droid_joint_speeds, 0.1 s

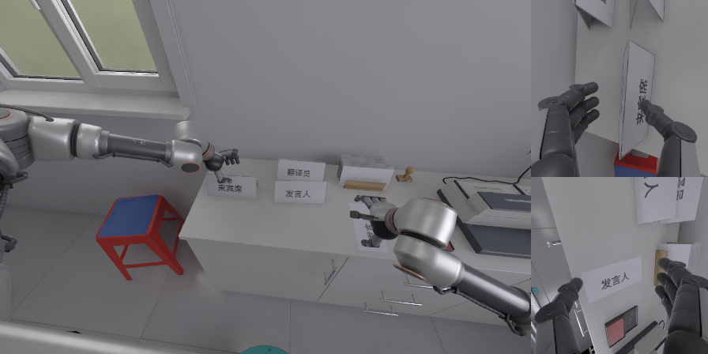R joints 27 54 -52 143 26 -90 68, 494 -254 124, 53 6 -84, 84 0 54, 109, tips 0 -65 145, 23 63 147, 0 62 147, -23 62 147. L joints 99 45 -123 107 70 -36 71, 666 210 119, 38 -31 -87, -92 -2 -39, 59, tips 0 39 145, 23 -39 147, 0 -38 147, -23 -38 147. Torso joints 644. Base. Camera 130 9 646, 70 8 -71, 12 -99 0

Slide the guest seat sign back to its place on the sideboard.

[-0.38, -0.20, 0.33, 0.06, -0.25, -0.20, -0.26, 0.13, 0.000, 0.000, 0.000, 0.000, 0.000, 0.000, 0.000, 0.000, 0.000, 0.000, 0.000, 0.000, 0.00, 0.00, 0.00, 0.00, -0.01, 0.00, 0.01, 0.52, 0.000, 0.000, 0.000, 0.000, 0.000, 0.000, 0.000, 0.000, 0.000, 0.000, 0.000, 0.000, 0.002, 0.000, 0.000, 0.00]
